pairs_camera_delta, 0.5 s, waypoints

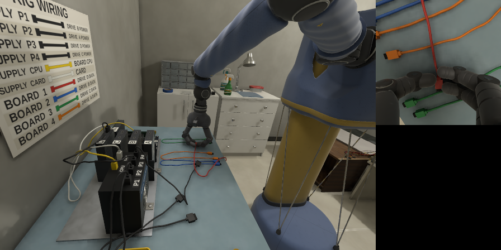R 39 101 829, -9 93 36, -93 -20 29, 5, tips 0 -15 157, 15 7 160, -15 17 159. Base. Camera 1231, 7 -91 -41

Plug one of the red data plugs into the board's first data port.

position x=+0 y=-26 z=-19 rotation rx=-0.1 ry=+0.0 rz=+0.0 grip=-5 thumb thumb_x=+0 thumb_y=+5 thumb_z=-2 index index_x=+0 index_y=-5 index_z=-2 middle middle_x=+0 middle_y=-5 middle_z=-1 | base forward=+0 left=+0 turn_left=+0.0
